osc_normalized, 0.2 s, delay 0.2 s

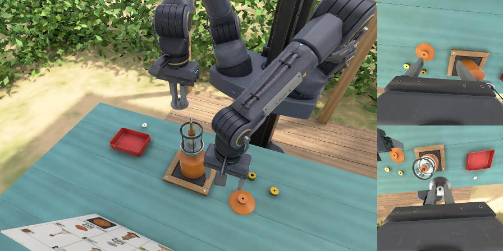R 507 -104 298, 0 0 -100, 21 -98 0, 17. L 583 104 144, 0 0 -100, 22 -98 0, 84. Base. Camera 894 230 710, -55 -43 -72, -59 81 -4

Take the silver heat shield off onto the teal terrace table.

[-0.061, -0.155, -0.248, 0.000, 0.000, 0.000, 0.76, 0.014, -0.167, 0.213, 0.000, 0.000, 0.000, -0.53, 0.000, 0.000, 0.000]
